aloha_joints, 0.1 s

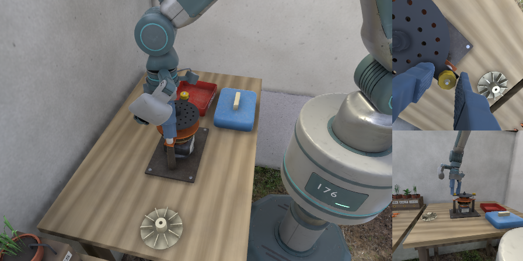R joints 55 28 103 7 51 -16, 351 -423 169, 6 8 -99, 70 71 10, 35. Torso joints 163. Base. Camera 711 -124 620, -61 -38 -69, -52 85 0
[0.968, 0.481, 1.793, 0.125, 0.897, -0.271, 0.39, 0.163, 0.000, 0.000, 0.000]

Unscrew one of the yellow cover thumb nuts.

[0.966, 0.470, 1.813, 0.124, 0.838, 0.200, 0.39, 0.163, 0.000, 0.000, 0.000]
